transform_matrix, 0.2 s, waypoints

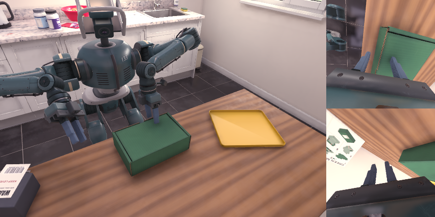R 514 -257 1014, 83 11 -55, -48 65 -59, 25. L 446 44 929, 23 1 -97, 97 1 23, 57. Base. Camera 1010 -261 1473, -67 42 -61, 51 86 3
right matrix: -0.295 -0.479 0.827 0.514 -0.748 0.655 0.112 -0.257 -0.595 -0.585 -0.551 1.014; gripper: 0.025
left matrix: -0.010 0.974 0.228 0.446 1.000 0.007 0.014 0.044 0.012 0.228 -0.974 0.929; gripper: 0.057
base: 0.000 0.000 0.000

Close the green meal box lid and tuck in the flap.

right matrix: -0.297 -0.478 0.826 0.514 -0.743 0.659 0.114 -0.257 -0.600 -0.580 -0.551 1.014
left matrix: -0.010 0.974 0.227 0.438 1.000 0.007 0.016 0.043 0.014 0.227 -0.974 0.962
